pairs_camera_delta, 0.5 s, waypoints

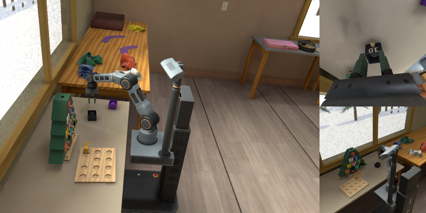R -529 -40 2185, -8 94 33, 96 -1 27, 31. Base. Camera 1261, 13 -85 -51

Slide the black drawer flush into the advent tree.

position x=-2 y=+15 z=+6 rotation rx=+0.0 ry=+0.1 rz=+0.0 grip=-4 | base forward=+0 left=+0 turn_left=+0.0
